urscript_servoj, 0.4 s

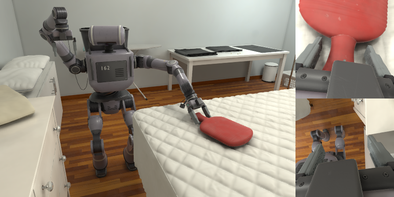R joints 161 28 -137 69 -36 110 -155, 399 -281 1194, 0 0 -100, 0 -100 0, 94. L joints 92 35 -109 46 -106 40 -134, 727 421 835, 67 21 -71, 33 -94 3, 94. Torso joints 260. Camera 1703 -198 1418, -89 27 -38, 29 96 -1
servoj([2.8024, 0.4960, -2.3969, 1.2127, -0.6334, 1.9235, -2.7088]) # right
rq_move(0) # right
servoj([1.5979, 0.6085, -1.9110, 0.8076, -1.8484, 0.6973, -2.3351]) # left
rq_move(1) # left
set_torso([0.260])

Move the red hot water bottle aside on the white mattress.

servoj([1.5936, 0.6026, -1.9119, 0.7973, -1.8490, 0.6949, -2.3387]) # left
rq_move(103) # left
